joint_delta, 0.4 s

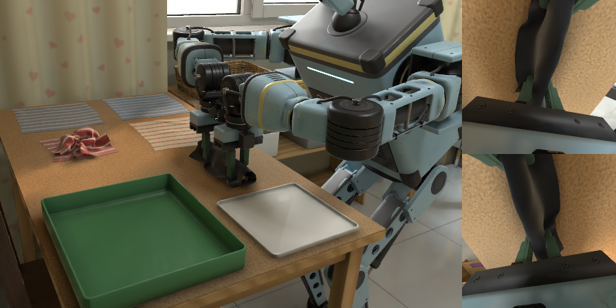R joints 124 34 -94 114 88 -85 -9, 458 -114 19, -1 2 -100, 100 -1 -1, 23. L joints 120 15 -89 102 86 -91 -4, 457 5 19, -1 1 -100, -100 1 1, 23. Torso joints 279. Base. Camera 1028 847 506, -50 -77 -40, -85 53 5

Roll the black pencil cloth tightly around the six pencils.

R506490517457556475465498 L505493519461545478468499
